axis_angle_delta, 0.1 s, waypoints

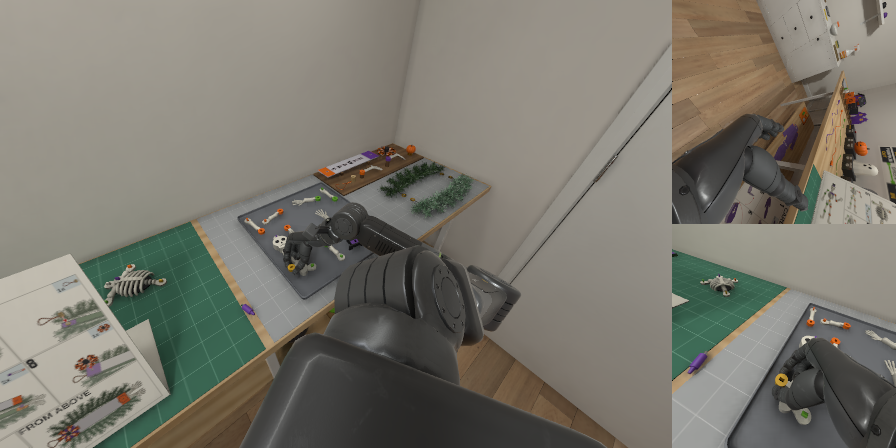R 280 -437 20, 17 42 -89, 92 -38 0, 7, tips 16 33 125, 16 66 126, 6 43 74, -10 40 66, -21 39 60. L 403 609 102, 100 0 -6, 3 -82 57, 96, tips 15 12 123, 21 -106 124, 4 -106 125, -13 -107 122, -28 -104 102. Base. Head -69 41. Camera 29 -79 554, 25 -70 -66, -93 -36 2

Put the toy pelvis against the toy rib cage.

right position: 0.1 0.0 0.0; gripper: 0.0; thumb: 0.1 1.5 -0.6; index: 0.2 -1.5 -0.5; middle: 0.0 0.0 -0.3; ring: 0.0 0.0 -0.3; little: 0.0 0.0 -0.3
left position: 0.0 0.0 0.0; rotation: 0.53 0.42 -0.74 0.6
base: 0.0 0.0 0.0
head: 0.6 -0.1
